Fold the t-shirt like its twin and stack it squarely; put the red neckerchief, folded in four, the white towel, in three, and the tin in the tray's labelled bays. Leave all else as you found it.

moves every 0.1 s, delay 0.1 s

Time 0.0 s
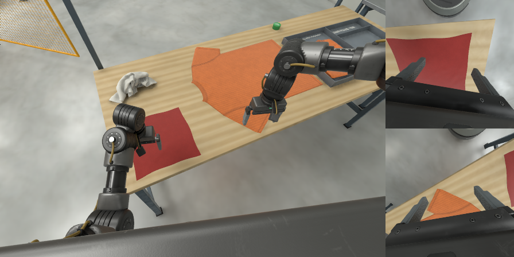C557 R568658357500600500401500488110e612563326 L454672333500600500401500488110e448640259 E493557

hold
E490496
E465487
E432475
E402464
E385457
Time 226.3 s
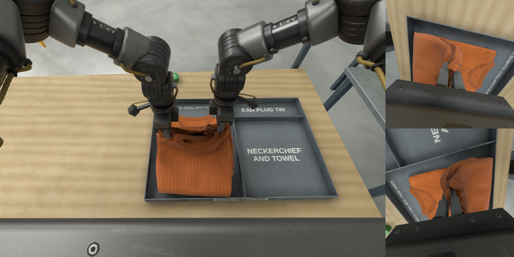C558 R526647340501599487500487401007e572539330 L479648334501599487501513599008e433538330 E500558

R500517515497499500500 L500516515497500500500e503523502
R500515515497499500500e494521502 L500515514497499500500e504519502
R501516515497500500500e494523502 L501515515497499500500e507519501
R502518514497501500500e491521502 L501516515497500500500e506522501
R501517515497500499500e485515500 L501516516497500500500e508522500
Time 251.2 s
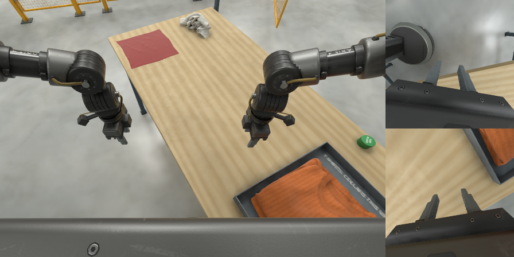C558 R553653332500600500500500400053e602554326 L440653333500600500496500600040e387553315 E500558

B500500572
B500500569
B500500564
B500500561
B500500556
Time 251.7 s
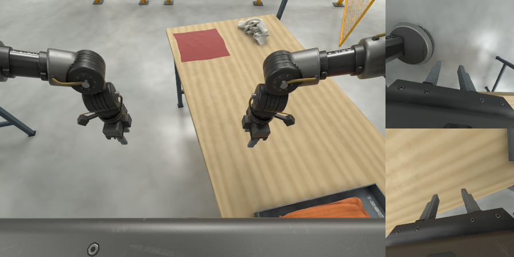C558 R553653332500600500500500400053e605554323 L440653333500600500496500600040e390553318 E500558

B500500549
R501500499 L501500500 B500500544
B500500539
B500500532
R501500500 L501499500 B500500527
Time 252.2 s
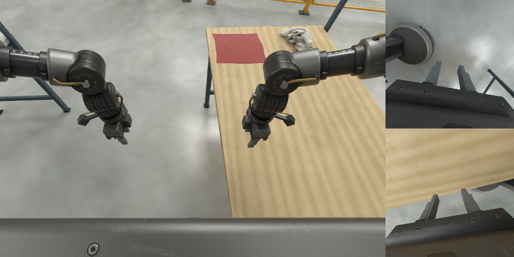C558 R553653332500600500500500400053e604555324 L440653333500600501496499600040e389553317 E500558

B500500521
B500500514
R501500499 L501500500500501500500 B500500508
B501500503
R501500500 B504500500
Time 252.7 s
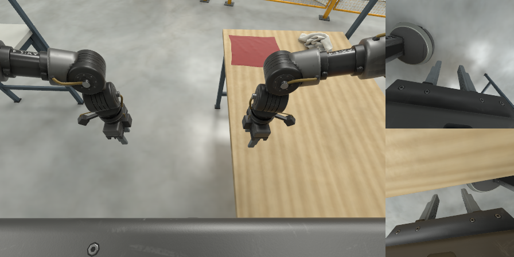C558 R553653332500600500500500400053e606555323 L441653334500600501497499600040e390553319 E500558

B508500499
B513500499
B518500499
B522500500
B527500500
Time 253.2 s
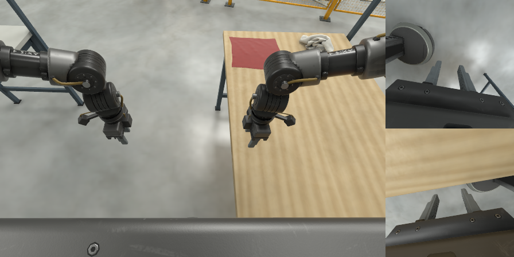C558 R553653332500600500500500400053e606555325 L441653334500600501497499600040e390553320 E500558

B531500500
B536500500
B540500500
B544500500
B548500500
